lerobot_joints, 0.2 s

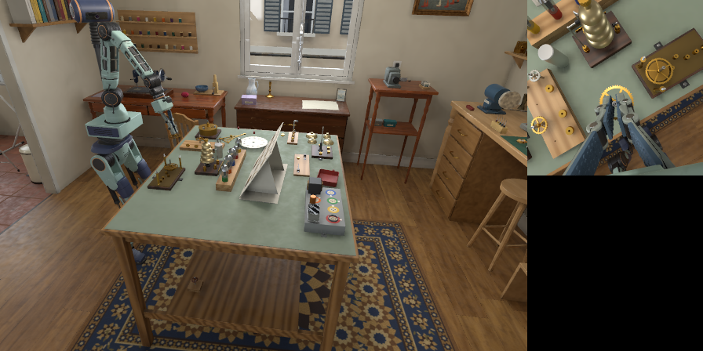R joints -22 5 -40 132 11 23 -11, 441 -119 202, 35 -9 -93, -27 -96 0, 7. Torso joints 421. Base. Camera 1183 -1716 890, -12 86 -50, 99 15 2
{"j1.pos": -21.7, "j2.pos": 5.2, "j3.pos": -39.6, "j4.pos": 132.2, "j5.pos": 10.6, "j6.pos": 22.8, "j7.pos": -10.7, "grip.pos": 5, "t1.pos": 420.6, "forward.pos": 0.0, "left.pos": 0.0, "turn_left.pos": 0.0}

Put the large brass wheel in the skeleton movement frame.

{"j1.pos": -20.0, "j2.pos": 8.2, "j3.pos": -42.5, "j4.pos": 129.6, "j5.pos": 9.9, "j6.pos": 23.2, "j7.pos": -4.6, "grip.pos": 0, "t1.pos": 420.6, "forward.pos": -0.1, "left.pos": -0.1, "turn_left.pos": 0.0}
